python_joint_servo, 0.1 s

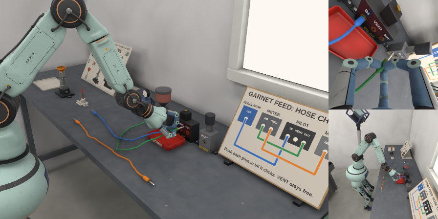R joints 18 29 122 -18 -27 72, 559 -156 945, 74 -11 -67, 20 -91 37, 9, tips 0 -13 132, 8 4 129, -12 9 132. Torso joints 291. Base. Camera -89 -1036 1533, 51 75 -42, 83 -56 0
arm.servo_j([0.312, 0.511, 2.131, -0.320, -0.472, 1.258])
arm.gripper.move(0.009)
arm.move_thumb(0.000, -0.013, 0.132)
arm.move_index(0.008, 0.004, 0.129)
arm.move_middle(-0.012, 0.009, 0.132)
torso.move(0.291)
base.move(0.000, 0.000, 0.000)

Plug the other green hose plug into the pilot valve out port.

arm.servo_j([0.338, 0.556, 2.054, -0.723, -0.391, 1.515])
arm.gripper.move(0.000)
arm.move_thumb(0.000, -0.006, 0.127)
arm.move_index(0.007, 0.004, 0.129)
arm.move_middle(-0.003, -0.001, 0.123)
